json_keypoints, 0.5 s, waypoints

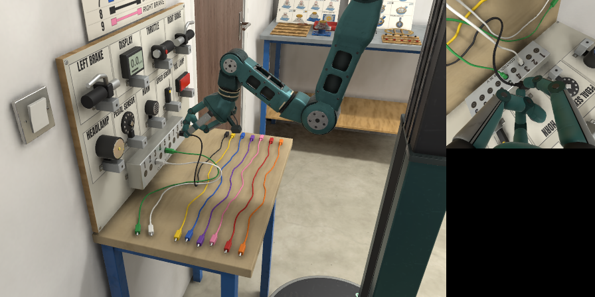R 503 21 980, 68 33 -65, 54 36 76, 21, tips 0 29 104, 13 7 150, -11 7 150. Base. Camera 116 970 1511, 25 -83 -50, -96 -29 0
{"arm": {"points": [421.0, -19.0, 1057.7, 491.9, 13.3, 964.1, 514.4, 28.3, 995.5], "thumb": [0.0, 29.2, 103.7], "index": [12.8, 7.4, 150.4], "middle": [-11.3, 6.5, 150.3]}, "base": [0.0, 0.0, 0.000]}

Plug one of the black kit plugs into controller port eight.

{"arm": {"points": [431.0, -100.5, 1035.4, 505.5, -95.1, 940.6, 524.3, -92.8, 959.2], "thumb": [0.0, 29.1, 104.3], "index": [0.4, -0.3, 143.4], "middle": [1.2, -1.2, 142.8]}, "base": [0.1, 0.0, 0.000]}
